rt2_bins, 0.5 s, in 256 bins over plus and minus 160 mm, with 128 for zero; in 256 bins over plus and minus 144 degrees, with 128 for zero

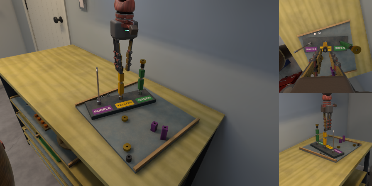R 631 -179 206, 0 0 -100, 87 -50 0, 27. Base. Camera 107 -547 496, 74 40 -54, 51 -85 8

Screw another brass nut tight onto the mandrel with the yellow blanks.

0 86 81 85 128 128 128 184 128 128 128
